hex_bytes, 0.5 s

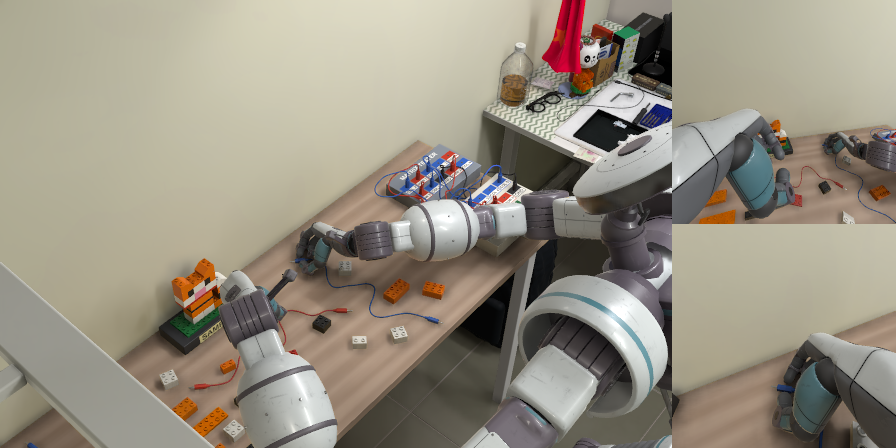R -109 1560 1535, -63 76 -12, -18 0 98, 8, tips 25 38 133, 26 78 136, 8 55 93. L -150 1283 1151, 38 82 43, 74 1 -67, 6, tips 24 -39 133, 26 -77 135, 9 -54 93. Camera 1560, -1 68 73, 100 1 0

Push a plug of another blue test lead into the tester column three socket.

7FA7FB8097DE80382EFEE8038477FC80F78F802800800800800801800800800800F2A800800800800800800800800800
